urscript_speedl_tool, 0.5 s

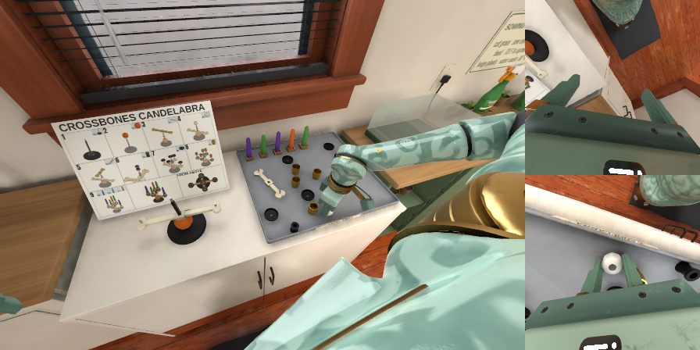R 210 530 334, -1 100 0, -67 0 -74, 34. L -348 289 -12, 0 100 0, -45 0 -89, 110. Base. Head -37 48. Camera 552, 0 74 67, 100 0 0

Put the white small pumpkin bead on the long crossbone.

speedl(in_tool([-0.001, 0.002, -0.038, 0.00, 0.00, 0.00]), a=5) # right
rq_move(188) # right
speedl(in_tool([0.000, 0.000, 0.000, 0.00, 0.00, 0.00]), a=5) # left
rq_move(0) # left
set_base([0.000, 0.000, 0.000])
set_head([0.00, 0.00])
